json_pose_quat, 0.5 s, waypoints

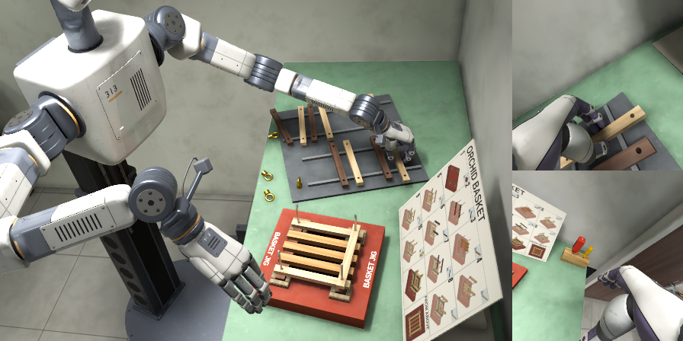R 600 -302 428, 0 0 -100, 100 0 0, 96, tips 15 -12 123, 21 106 124, 4 106 125, -13 107 122, -28 104 102. L 640 478 41, 0 0 -100, -81 -58 0, 18, tips 15 -30 125, 24 -63 125, 7 -63 126, -10 -41 66, -22 -39 60. Base. Camera 968 -679 1198, -43 57 -70, 86 49 -12
{"right": {"position": [0.600, -0.302, 0.428], "rotation": [0.000, -0.707, -0.707, 0.000], "gripper": 0.096, "thumb": [0.015, -0.012, 0.123], "index": [0.021, 0.106, 0.124], "middle": [0.004, 0.106, 0.125], "ring": [-0.013, 0.107, 0.122], "little": [-0.028, 0.104, 0.102]}, "left": {"position": [0.640, 0.478, 0.041], "rotation": [0.001, -0.890, 0.456, 0.002], "gripper": 0.018, "thumb": [0.015, -0.030, 0.125], "index": [0.024, -0.063, 0.125], "middle": [0.007, -0.063, 0.126], "ring": [-0.010, -0.041, 0.066], "little": [-0.022, -0.039, 0.060]}, "base": [0.000, 0.000, 0.000]}

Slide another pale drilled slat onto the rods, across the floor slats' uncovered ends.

{"left": {"position": [0.640, 0.478, 0.035], "gripper": 0.000, "thumb": [0.017, -0.048, 0.119], "index": [0.022, -0.054, 0.123], "middle": [0.006, -0.053, 0.122], "ring": [-0.010, -0.041, 0.063], "little": [-0.021, -0.039, 0.057]}}
